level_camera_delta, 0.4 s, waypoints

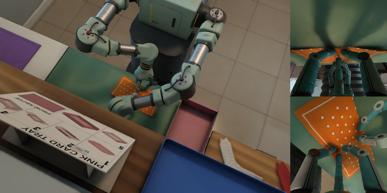R 13 1172 542, -14 93 -35, -99 -15 0, 18, tips 0 -17 147, 16 9 147, -14 9 147. L -28 1172 463, 21 87 45, -97 23 3, 19, tips 0 17 146, 15 -9 147, -16 -9 147. Base. Camera 1191, 3 92 39, 100 -3 0

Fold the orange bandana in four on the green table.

R501503503501499500485t500509500i491496499m506496500 L500503497500500500486t500493500i494504500m508505499 B500500500
